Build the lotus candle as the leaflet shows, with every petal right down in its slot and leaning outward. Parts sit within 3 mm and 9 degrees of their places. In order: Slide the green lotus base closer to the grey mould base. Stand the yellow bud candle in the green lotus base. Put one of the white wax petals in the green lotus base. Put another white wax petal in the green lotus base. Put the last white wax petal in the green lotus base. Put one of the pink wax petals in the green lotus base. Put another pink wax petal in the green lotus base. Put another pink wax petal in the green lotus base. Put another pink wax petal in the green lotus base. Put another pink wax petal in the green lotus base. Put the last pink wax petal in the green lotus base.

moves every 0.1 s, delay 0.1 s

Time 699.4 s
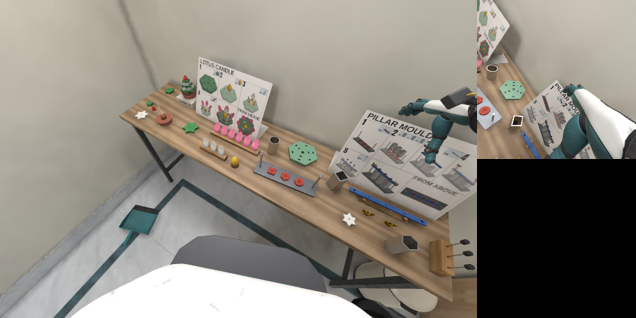C554 R613588330500600500517500598096t515464606i521630607m504630608r487631605l469625583e616589244 E510554

hold
hold
E498500
E483496
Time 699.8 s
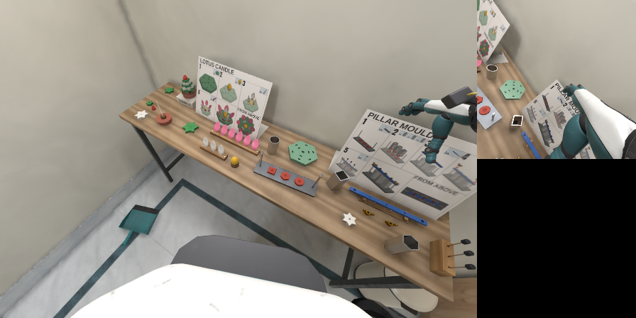C554 R612587330500600500517500599096t515464606i521630607m504630608r487631605l469625583e616589244 E510554

E455489
E420481
E391475
E374471
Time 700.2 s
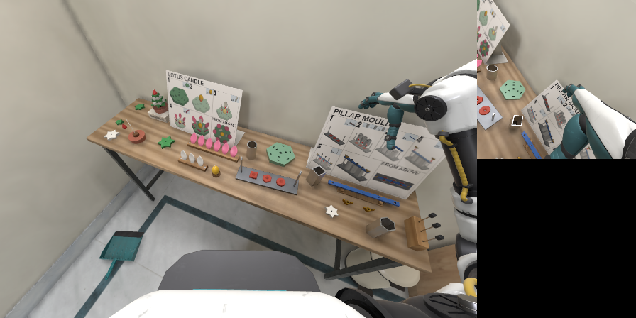C551 R580588357500600500489500599096t515464606i521630607m504630608r487631605l469625583e608590275 E493550

E371470
E383472
E410478
E445487
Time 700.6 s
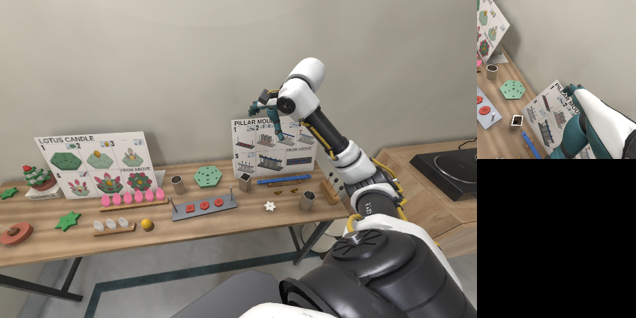C544 R508591379500600500441500581096t515464606i521630607m504630608r487631605l469625583e572592322 E464543

hold
hold
hold
hold
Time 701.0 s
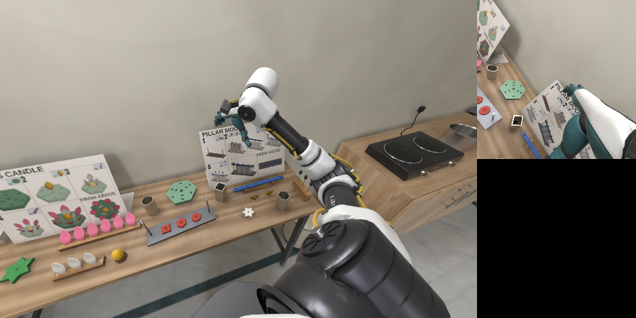C542 R494591379500600500434500575096t515464606i521630607m504630608r487631605l469625583e564593328 E458542

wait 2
R493503499500498500500
R486509500501496499500
R475519502502494498500
R464528502502491498500
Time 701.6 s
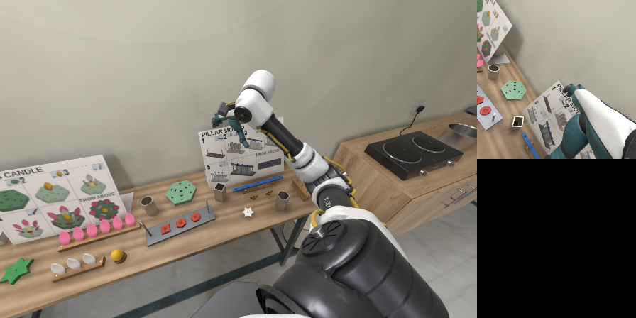C542 R490594379500600501431500572096t515464606i521630607m504630608r487631605l469625583e551602327 E458542

R455538502502488498500
R452541502503486497500
R450543502503485497500
R450543502504485498500
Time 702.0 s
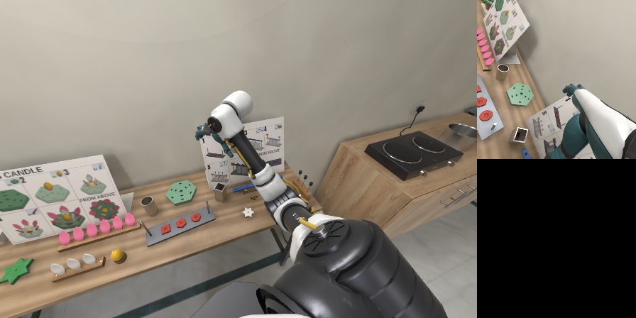C542 R472611381503600504419500559096t515464606i521630607m504630608r487631605l469625583e523616318 E458542

R452543502504486499500
R451544502504486499500
R452544503504486499500
R452544503504486499500
